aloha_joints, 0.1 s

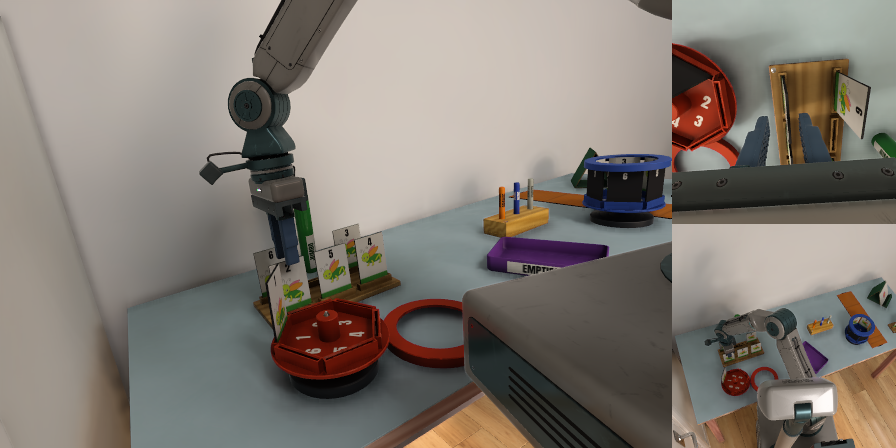R joints -22 42 26 100 -26 44 -45, 456 348 117, 0 -1 -100, 96 28 -1, 30. Torso joints 522. Camera -104 379 311, 94 -20 -27, -24 -96 -12
[-0.391, 0.741, 0.457, 1.741, -0.445, 0.772, -0.780, 0.27, 0.522]

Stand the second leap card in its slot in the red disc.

[-0.412, 0.789, 0.429, 1.746, -0.474, 0.717, -0.758, 0.27, 0.522]
